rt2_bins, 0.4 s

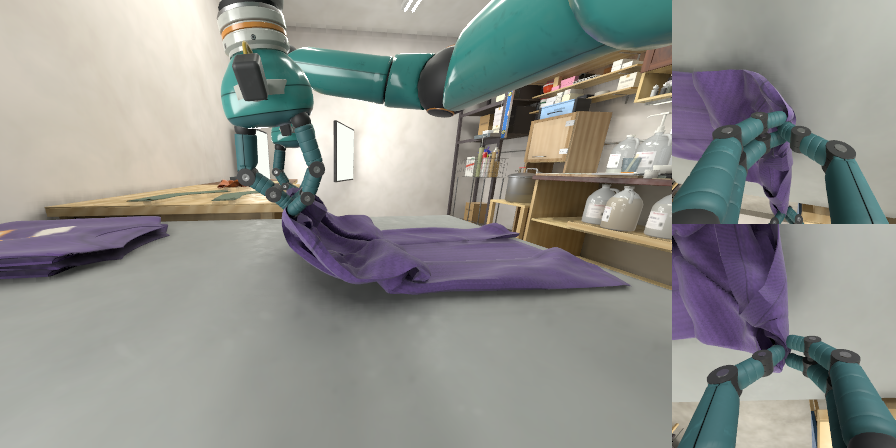R 567 -370 117, -3 -6 -100, 68 73 -7, 0, tips 0 -8 142, 12 10 144, -12 8 144. L 388 -222 119, 2 -19 -98, 67 73 -13, 0, tips 0 2 141, 12 -6 144, -12 -3 144. Base. Head -46 14. Camera 160 -67 160, 68 -70 -24, -72 -70 0

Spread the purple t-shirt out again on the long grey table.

0 156 159 124 126 122 121 255 128 128 128 128 128 128 128 128 128 158 161 124 127 136 135 255 128 128 128 128 128 128 128 128 128 128 128 128 128 128
